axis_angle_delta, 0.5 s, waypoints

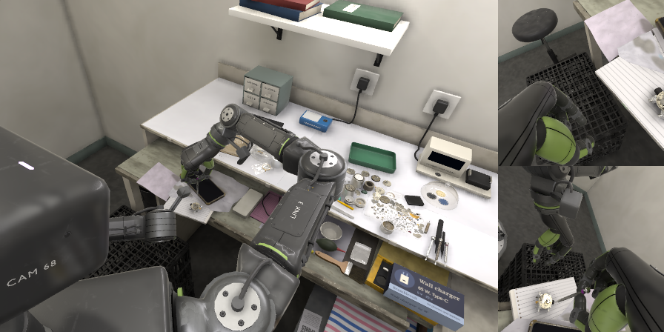R 511 -214 923, 5 9 -99, -19 98 8, 0, tips 18 37 106, 20 52 108, 7 44 67, -10 42 59, -22 41 54. L 439 -120 792, 15 -34 -93, -71 -69 14, 7, tips 15 -31 124, 16 -63 125, 6 -44 73, -10 -40 65, -22 -39 59. Camera -110 -171 1544, 71 -23 -67, -25 -97 7

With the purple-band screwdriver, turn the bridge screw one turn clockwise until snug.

right position: 0.0 -0.1 0.7; rotation: 0.81 0.57 0.11 0.1; thumb: 0.0 0.2 -0.1; index: 0.0 -0.2 -0.1; middle: 0.0 0.0 0.0; ring: 0.0 0.0 0.0; little: 0.0 0.0 0.0
left position: 0.5 -1.2 6.1; rotation: -0.58 -0.81 0.00 20.0; gripper: 0.5; thumb: 0.0 -0.1 0.0; index: 0.0 0.1 0.0; middle: 0.0 0.0 -0.1; ring: 0.0 0.0 -0.1; little: 0.0 0.0 -0.1
